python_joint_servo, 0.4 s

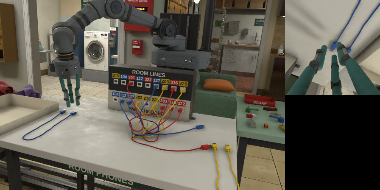R joints 6 34 67 61 -27 71 53, 535 -325 65, -18 0 -98, 94 -31 -17, 30. Torso joints 851. Base. Camera 1434 292 396, -92 -30 -26, -32 94 5
arm.servo_j([0.101, 0.593, 1.165, 1.061, -0.474, 1.245, 0.917])
arm.gripper.move(0.030)
torso.move(0.851)
base.move(0.000, 0.000, 0.000)

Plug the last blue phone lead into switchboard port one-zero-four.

arm.servo_j([0.130, 0.565, 1.200, 1.012, -0.473, 1.250, 0.911])
